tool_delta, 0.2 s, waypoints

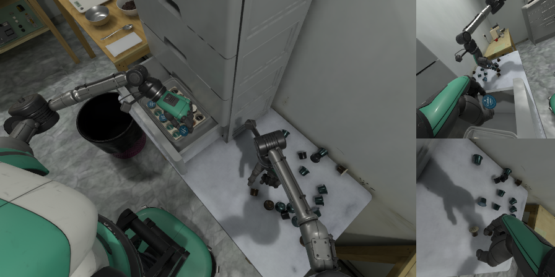R 140 738 195, -41 83 -39, 83 51 22, 23, tips 15 21 124, 16 73 126, 6 43 74, -10 40 66, -21 39 60. L -96 673 358, 19 96 -20, -88 26 39, 14, tips 15 -26 124, 16 -67 125, 7 -44 67, -10 -41 60, -21 -40 54. Base. Camera 850, -2 90 43, 100 3 0

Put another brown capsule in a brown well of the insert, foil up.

R490514509484495499501t500500500m500500500l501500499 L490525512497518491486t500497499i500504499m500500500r500500500l500500500 B500500500
